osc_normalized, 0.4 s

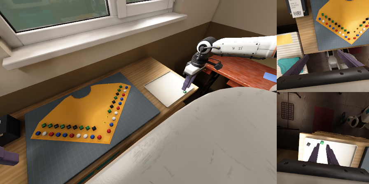R 310 -552 852, 0 1 -100, -1 100 1, 28. L 340 230 1040, 0 0 -100, 0 -100 0, 128. Base. Camera 132 -47 1323, 52 -39 -76, -60 -80 0

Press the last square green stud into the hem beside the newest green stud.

[-0.007, -0.028, -0.010, -0.008, 0.000, -0.041, 0.56, 0.000, 0.000, 0.000, 0.000, 0.000, 0.000, -1.00, 0.000, 0.000, 0.000]
